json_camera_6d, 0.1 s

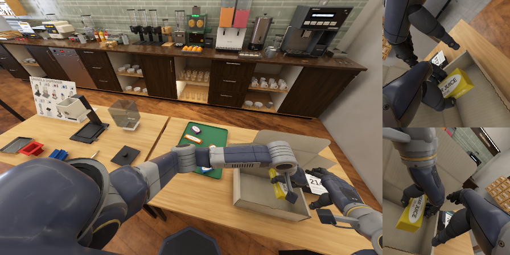R 429 217 455, 11 43 90, 29 -88 38, 96, tips 15 -12 123, 21 106 124, 4 106 125, -13 107 122, -28 104 102. L 373 228 523, 2 58 82, -99 -12 11, 43, tips 15 -15 125, 21 -73 126, 4 -73 125, -12 -73 122, -28 -68 109. Base. Camera 680, 0 -70 -71
{"right": {"position": [0.429, 0.217, 0.455], "rotation": [-0.950, -0.222, 0.218, 0.292, -0.876, 0.383], "gripper": 0.096, "thumb": [0.015, -0.012, 0.123], "index": [0.021, 0.106, 0.124], "middle": [0.004, 0.106, 0.125], "ring": [-0.013, 0.107, 0.122], "little": [-0.028, 0.104, 0.102]}, "left": {"position": [0.373, 0.228, 0.523], "rotation": [-0.159, 0.808, -0.568, -0.987, -0.120, 0.106], "gripper": 0.043, "thumb": [0.015, -0.015, 0.125], "index": [0.021, -0.073, 0.126], "middle": [0.004, -0.073, 0.125], "ring": [-0.012, -0.073, 0.122], "little": [-0.028, -0.068, 0.109]}, "base": [0.000, 0.000, 0.000]}

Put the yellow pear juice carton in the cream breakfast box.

{"right": {"position": [0.429, 0.217, 0.455], "rotation": [-0.951, -0.221, 0.218, 0.292, -0.877, 0.383], "gripper": 0.096, "thumb": [0.015, -0.012, 0.123], "index": [0.021, 0.106, 0.124], "middle": [0.004, 0.106, 0.125], "ring": [-0.013, 0.107, 0.122], "little": [-0.028, 0.104, 0.102]}, "left": {"position": [0.393, 0.249, 0.546], "rotation": [-0.225, 0.804, -0.551, -0.974, -0.165, 0.158], "gripper": 0.029, "thumb": [0.015, -0.029, 0.123], "index": [0.021, -0.066, 0.125], "middle": [0.004, -0.068, 0.124], "ring": [-0.013, -0.071, 0.122], "little": [-0.028, -0.069, 0.109]}, "base": [0.000, 0.000, 0.000]}
